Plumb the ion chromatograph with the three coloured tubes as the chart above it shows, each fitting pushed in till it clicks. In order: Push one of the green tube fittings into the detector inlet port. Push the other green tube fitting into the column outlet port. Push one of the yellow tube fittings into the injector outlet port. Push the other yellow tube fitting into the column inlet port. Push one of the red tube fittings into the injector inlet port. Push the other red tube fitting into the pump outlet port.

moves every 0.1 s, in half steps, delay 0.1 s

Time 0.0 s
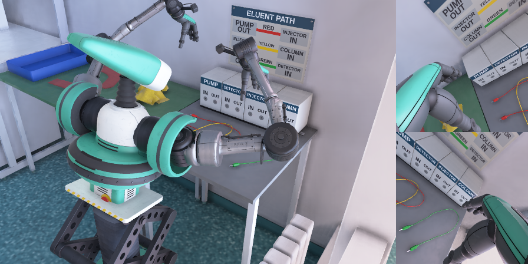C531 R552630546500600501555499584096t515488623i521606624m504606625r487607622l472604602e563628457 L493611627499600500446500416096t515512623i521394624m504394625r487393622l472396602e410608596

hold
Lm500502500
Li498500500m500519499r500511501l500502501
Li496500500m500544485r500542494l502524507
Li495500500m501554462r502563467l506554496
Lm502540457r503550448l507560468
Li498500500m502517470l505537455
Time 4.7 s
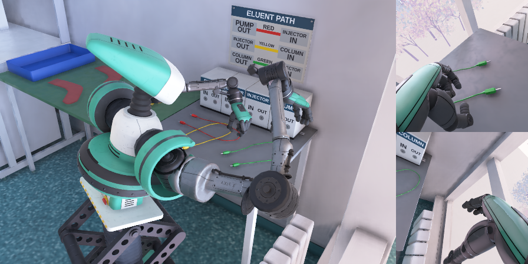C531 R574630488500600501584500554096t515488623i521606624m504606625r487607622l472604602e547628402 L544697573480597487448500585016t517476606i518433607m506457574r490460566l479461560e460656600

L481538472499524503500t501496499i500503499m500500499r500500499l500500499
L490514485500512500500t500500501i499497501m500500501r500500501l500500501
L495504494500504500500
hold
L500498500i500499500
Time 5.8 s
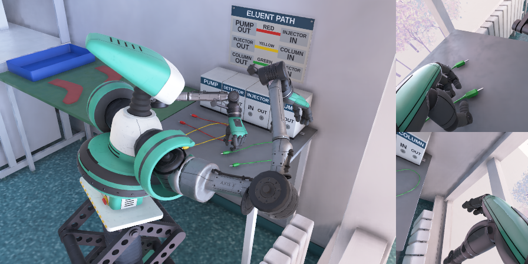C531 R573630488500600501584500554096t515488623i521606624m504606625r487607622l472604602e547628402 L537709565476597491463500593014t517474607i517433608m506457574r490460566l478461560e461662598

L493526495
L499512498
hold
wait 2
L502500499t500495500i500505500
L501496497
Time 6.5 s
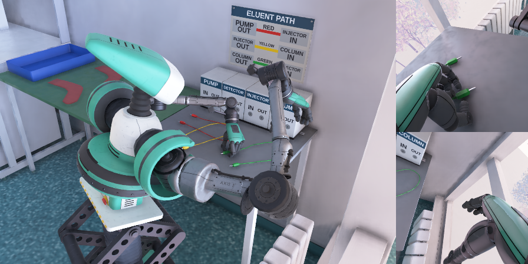C531 R573630488500600501584499554096t515488623i521606624m504606625r487607622l472604602e547628402 L535714564476597491464500593014t517474606i517433608m506457574r490460566l478461560e459665598

L501498497i500505500
Li500505500
Lt500499500i500505500
L500500500t500498500i500505500
Lt500497500i500505500
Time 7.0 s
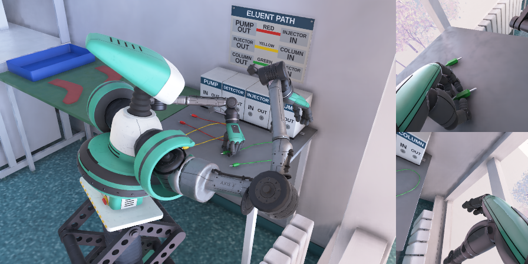C531 R573630488500600501584500554096t515488623i521606624m504606625r487607622l472604602e547628402 L536714563476597491464500593005t517468606i518440608m506457574r490460566l478461560e459665598

Lt500499500i500501500
Lt501492496i502508495m500500499r500500499l500500499
Lt503483490i504516488m500500497r500500497l501500497
Lt503477485i505521483
L500500500t503479487i504520486m500500497r500500497l501499497
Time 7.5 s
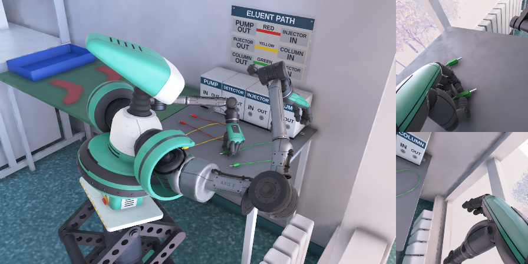C531 R573630488500600501584500554096t515488623i521606624m504606625r487607622l472604602e547628402 L536714563476597491464500593001t518466605i519444607m506457573r490460565l479461559e459665598

L500492500t503478486i505522485m500500497r500500497l501500498
L500484500501496502500m500500497r500500497l500500498
L499468503504482503500i505522484m500500497r500500497l500500498
L500456504505462504500e467476524
L498450513506444503500i505522483m500500497r500499497l500499498
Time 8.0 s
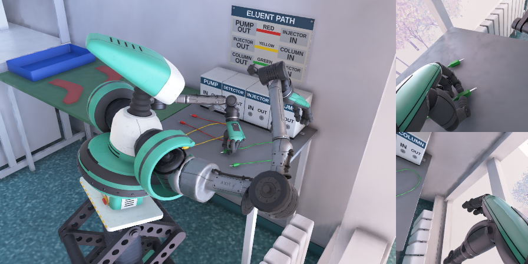C531 R573630488500600501584500554096t515488623i521606624m504606625r487607622l472604602e547628402 L536711564475596490459499591000t518465606i519444608m506457568r490460560l479460555e458664599

L496454522507434505500
L495462534506428508500m500500497l500499498
L497474542506428511500m500499498r500499498
L496486549506428511500
L495494550504428512500
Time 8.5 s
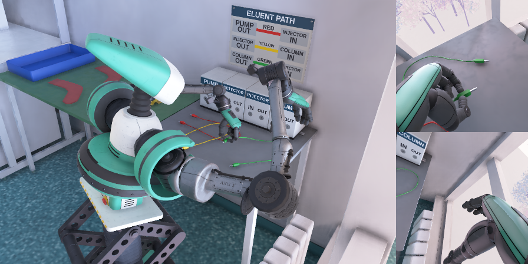C531 R573630488500600501584500554096t515488623i521606624m504606625r487607622l472604602e547628402 L535700570478596483416490553000t518465606i519444608m506456564r490459557l478459552e445657605

L494496553502426512500m500499499r499498499l500499499e463476510
L494498553502426512500
L494498553500428513500
L493500551498428513500
L493500551498428513500
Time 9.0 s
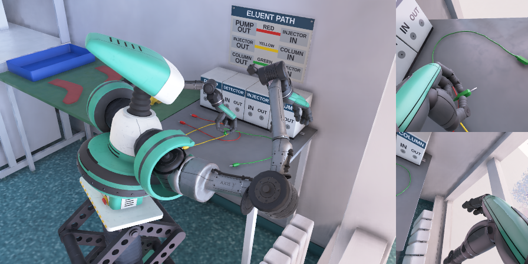C531 R573630488500600501584500554096t515488623i521606624m504606625r487607622l472604602e547628402 L534699583482594471403478489000t518465606i519444608m506455562r490457556l478458551e435652608

L493502551495428512500
L494500553494428510500
L491500552492426511500e496490502
L491500552491426509500e498490501
L493500551491428509500e503494501
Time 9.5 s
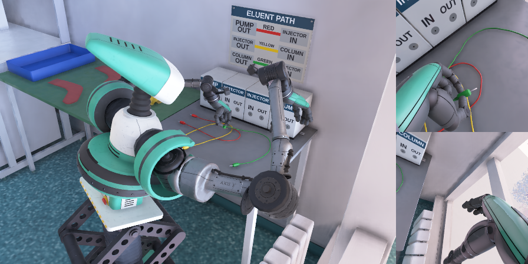C531 R573630488500600501584500554096t515488623i521606624m504606625r487607622l472604602e547628402 L533700597496591459432468434000t518465606i519444608m506455562r490457556l478458551e432651608

L492500549490428507500e504498500
L492502549489428506500e504500500
L490500550488428504500e502498499
L489500548488428502500e504500500
L491500548488426499500e504500500
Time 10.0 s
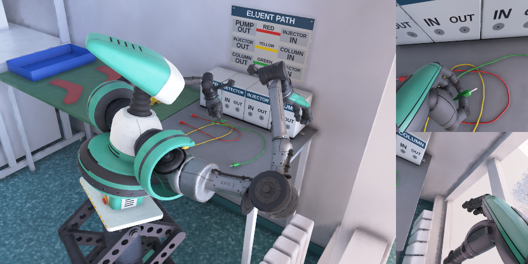C531 R573630488500600501584500554096t515488623i521606624m504606625r487607622l472604602e547628402 L531700610521587456488458410000t518465606i519444608m506455562r490457556l478458551e433650608

L493500547488426499500
L493500547487428498500
L490502546488428495500
L491502543490430494500
L492500540493436495500
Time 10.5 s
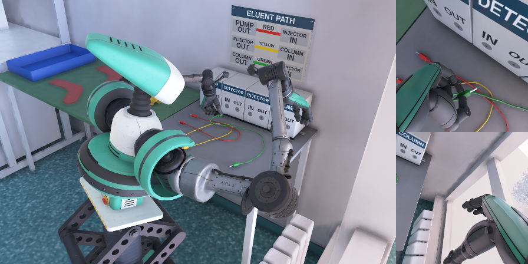C531 R573630488500600501584499554096t515488623i521606624m504606625r487607622l472604602e547628402 L530700623548582470544448427000t518465606i519444608m506455562r490457556l478458551e434651608

L494500532495452496500
L497500524496468497500
hold
L499498503500496500500
hold
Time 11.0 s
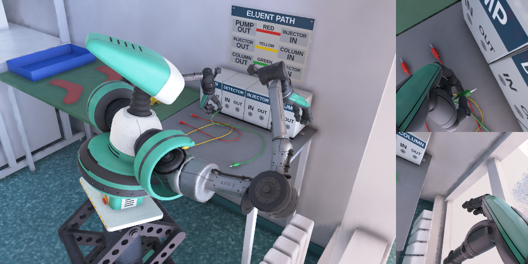C531 R573630488500600501584500554096t515488623i521606624m504606625r487607622l472604602e547628402 L529700631560579487566443451000t518465606i519444608m506455562r490457556l478458551e435652608

hold
L500500500
L500500500499500498500
L505500506
L515498517500504500500e517492498
L525496526503506501500t502478486i505522482
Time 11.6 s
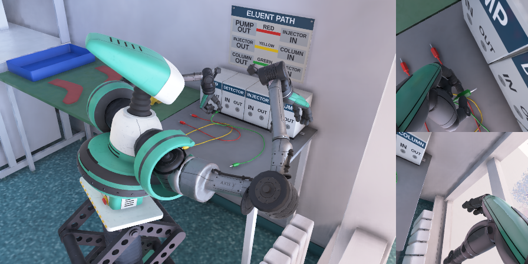C531 R573630488500600501584500554096t515488623i521606624m504606625r487607622l472604602e547628402 L530700632560579487565442451000t518465606i519444608m506455562r490457556l478458551e435652608

L532494535503506501500
L531498533502506499500
L523498526
L514498518
L509498513
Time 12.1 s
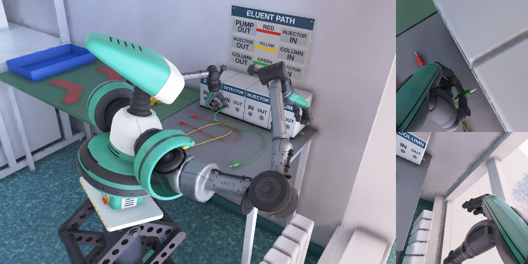C531 R573630488500600501584500554096t515488623i521606624m504606625r487607622l472604602e547628402 L537699639559579485563443447000t518465606i519444608m506455562r490457556l478458551e444651607

L507498510
hold
hold
hold
L501496502
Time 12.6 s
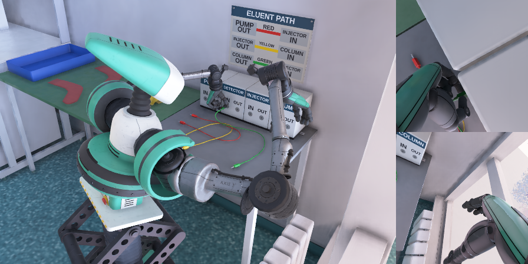C531 R573630488500600501584499554096t515488623i521606624m504606625r487607622l472604602e547628402 L538700641559579485563443447000t517465606i519444608m506455562r490457556l478458551e446651606

L503496505
L507496510498498501500
L511496512498496501500
L512496514499496503500
L513496516501496502500
L514496518500496500500
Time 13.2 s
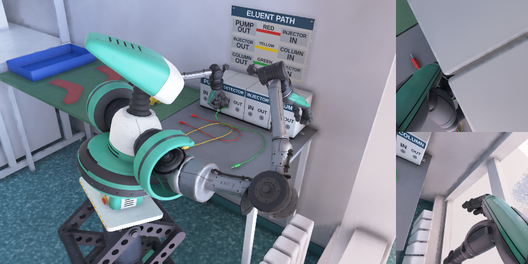C531 R573630487500600501584499554096t515488623i521606624m504606625r487607622l472604602e547628402 L539700643558580485565443449000t516464606i518443609m506455562r490457556l478458551e450650605

L513496516499496498500t506478485
L512496514
hold
hold
hold
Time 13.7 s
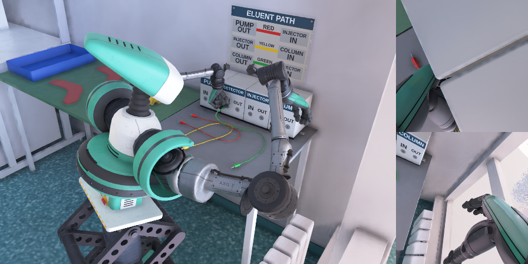C531 R573630487500600501584499554096t515488623i521606624m504606625r487607622l472604602e547628402 L540699644558580486566443451000t513464605i518443609m506455562r490457556l478458551e452650604

L510496511498496501500
L512496510496492502500
L510498511502492499500
L510498511508498494500
L505498509508510494500
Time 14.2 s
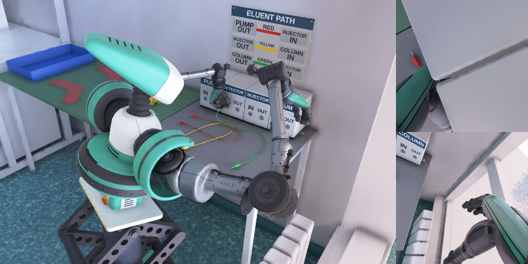C531 R573630487500600501584499554096t515488623i521606624m504606625r487607622l472604602e547628402 L541699644558580489569444454000t513464605i519443609m506455562r490457556l478458551e453650604

L503498510503518496500
L503494510495512503500
L504494507490502507500
L505494506496494505500
L506496503502492499500
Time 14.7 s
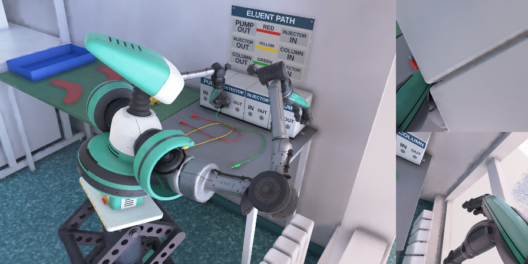C531 R573630487500600501584499554096t515488623i521606624m504606625r487607622l472604602e547628402 L541700644556581483566443451000t513464606i519443609m506455562r490457556l478458551e453650604

L505496504503494496500
hold
hold
R489500508 L501496502t506483490i504518487
R473500518 L498496496t502494497i501507496
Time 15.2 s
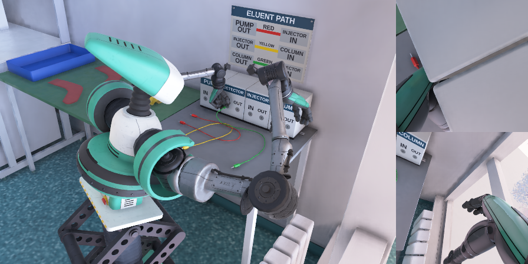C531 R573630487500600501584499554096t515488623i521606624m504606625r487607622l472604602e547628402 L541699644558580486567443453000t513464606i519443609m506455562r490457556l478458551e453650604

R450500530 Lt500501500i500499500
R436500538 L498496496t499501500
R444498531 L494492497t499502500i500498500
R461498520 L488486495t500503500i500498500
R480500510 L480478492t500506501i499494499m500501502r500501501l500501501
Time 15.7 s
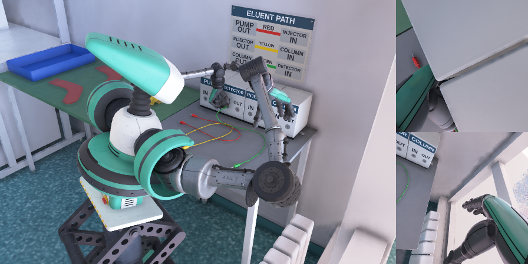C531 R560630495500600501584499554096t515488623i521606624m504606625r487607622l472604602e550625407 L540698644558580486567443453003t513466606i518441609m506455562r490457556l478458551e452650604

L474468484t502509501i499491499m500501505r500501502e466486513
L472458463t503506501i499493499m500500506r500502506l500501504e460482514
L475452443t503503500m500500506r500501504l501503505
L484460443m500500506l501502506
L491474457m500501505r500502503
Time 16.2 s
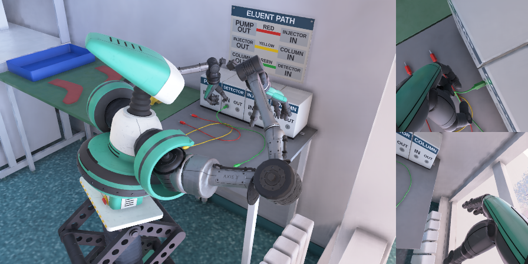C531 R559630496500600501584500554096t515488623i521606624m504606625r487607622l472604602e550624409 L534689635558580487567443452015t516474607i517432608m506456570r490459561l478461556e443647607

L497488477r500502503
Lr500501503l501500502
Lm500500501
Lr500499502
hold
hold
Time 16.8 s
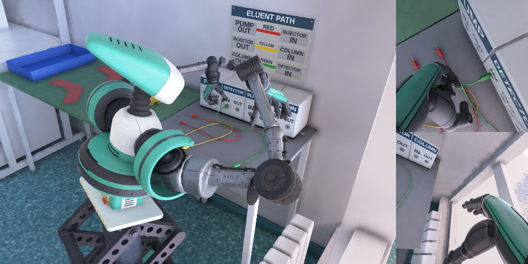C531 R559630496500600501584500554096t515488623i521606624m504606625r487607622l472604602e550624409 L533687631558580486567443453015t517474606i517432608m506456574r490460565l479461560e441647608

L502498499
R499498498
hold
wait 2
B500499496
B500497486
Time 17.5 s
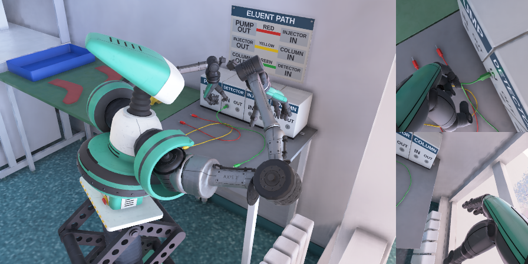C531 R559630496500600501584500554096t515488623i521606624m504606625r487607622l472604602e550624409 L533686630558580486567443453015t517474606i517432608m506456574r490460565l479461560e441646608

B499493472
B499490458
B498487446
B498485436
B498483429
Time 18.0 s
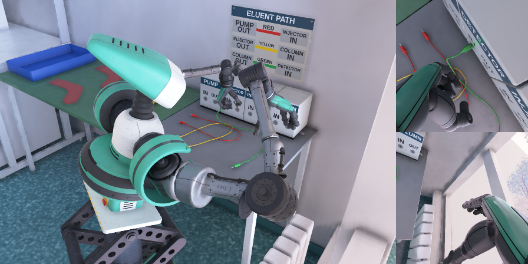C531 R562630479500600501590500544096t515488623i521606624m504606625r487607622l472604602e543624393 L552686615556580479561443445015t517474606i517432608m506456574r490460566l479461560e458646603

B498482426
B497482426
B497483428
B498484434
B499486444
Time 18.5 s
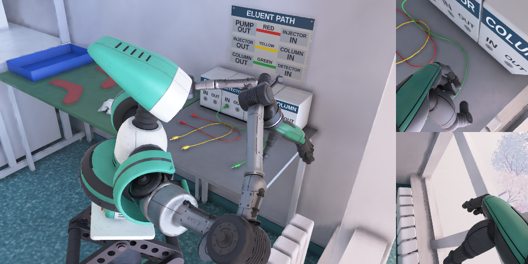C531 R561630439500600501598500519096t515488623i521606624m504606625r487607622l472604602e520624361 L587686573548580466545443431015t517474606i517432608m506456574r490460566l479461560e493646587

B499490457
B499493471
B499496486
hold
hold
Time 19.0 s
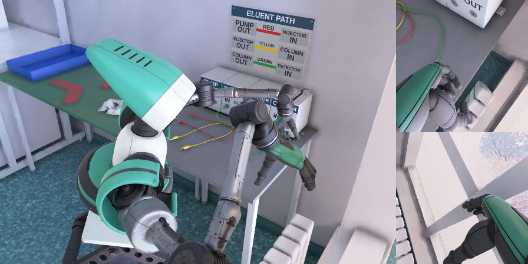C531 R556630418500600501600500505096t515488623i521606624m504606625r487607622l472604602e505624347 L600686548543580459535443425015t517474606i517432608m506456574r490460566l479461560e509646574

hold
hold
hold
hold
hold
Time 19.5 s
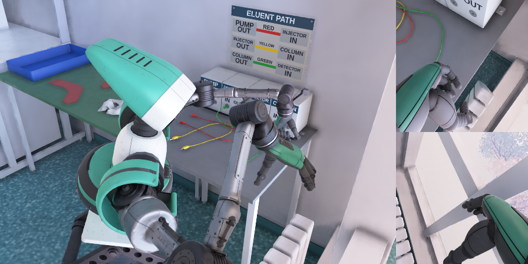C531 R556630418500600501600500505096t515488623i521606624m504606625r487607622l472604602e505624347 L600686548543580459535443425015t517474606i517432608m506456574r490460566l479461560e509646574

L492502502503510501500
L485504501505524502500
L475506500507544501500
L466508500512560501500
L462510500515572499500
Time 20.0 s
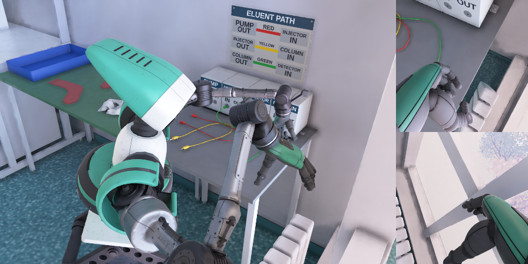C531 R556630419500600501600500505096t515488623i521606624m504606625r487607622l472604602e505624347 L597687548535582455522446419015t517474606i517432608m506456574r490460566l479461560e506647576

L460512501517576498500
L459512499516578496500
L458510497515578494500e453494527
L458510497514578493500e449492527
L458510497512578489500e446494526
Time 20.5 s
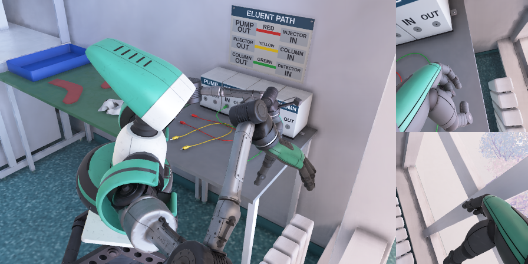C531 R556630419500600501600500505096t515488623i521606624m504606625r487607622l472604602e505624347 L585691548505588454462459417015t517474606i517432608m506456574r490460566l479461560e495647583

L456514498510578488500e445494524
L456512498509578486500
L456510498508578485500
L455512496505578484500
L455512496503578485500
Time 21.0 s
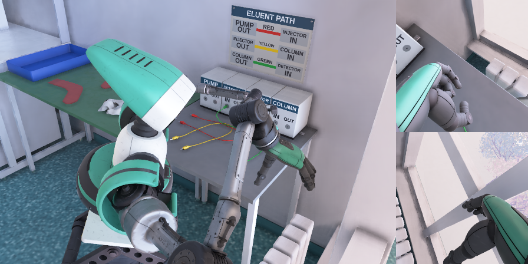C531 R556630419500600501600500505096t515488623i521606624m504606625r487607622l472604602e505624347 L573694547485593467413472461015t517474606i517432608m506456574r490460566l479461560e481645589

L455512496501578484500
L456514498498578483500
L454514499496576484500
L456516498494576485500
L457520500493578486500
